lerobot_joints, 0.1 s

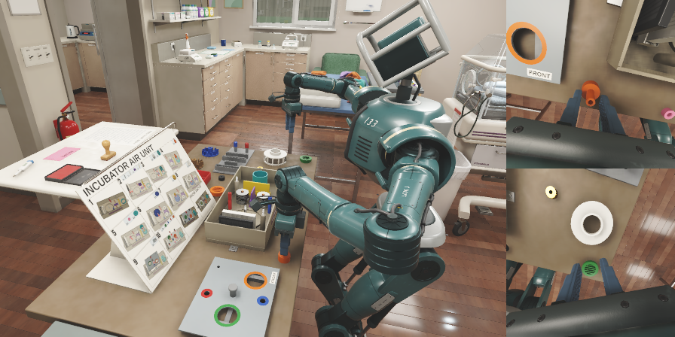R joints 94 89 -80 122 98 -101 14, 331 -388 156, 0 1 -100, 34 -94 -1, 31. L joints 85 68 -93 129 -96 85 -128, 342 256 47, 0 0 -100, -15 -99 0, 30. Torso joints 372. Base. Camera 377 952 630, 7 -89 -45, -100 -9 2
{"right_j1.pos": 93.8, "right_j2.pos": 88.5, "right_j3.pos": -80.2, "right_j4.pos": 122.1, "right_j5.pos": 97.8, "right_j6.pos": -101.3, "right_j7.pos": 14.3, "right_grip.pos": 28, "left_j1.pos": 84.9, "left_j2.pos": 68.4, "left_j3.pos": -93.5, "left_j4.pos": 129.5, "left_j5.pos": -96.4, "left_j6.pos": 84.7, "left_j7.pos": -127.5, "left_grip.pos": 27, "t1.pos": 372.4, "forward.pos": 0.0, "left.pos": 0.0, "turn_left.pos": 0.0}

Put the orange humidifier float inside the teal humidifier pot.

{"right_j1.pos": 93.8, "right_j2.pos": 88.5, "right_j3.pos": -80.2, "right_j4.pos": 122.1, "right_j5.pos": 97.8, "right_j6.pos": -101.2, "right_j7.pos": 14.3, "right_grip.pos": 28, "left_j1.pos": 84.9, "left_j2.pos": 68.4, "left_j3.pos": -93.5, "left_j4.pos": 129.5, "left_j5.pos": -96.4, "left_j6.pos": 84.7, "left_j7.pos": -127.0, "left_grip.pos": 8, "t1.pos": 372.4, "forward.pos": 0.0, "left.pos": 0.0, "turn_left.pos": 0.0}
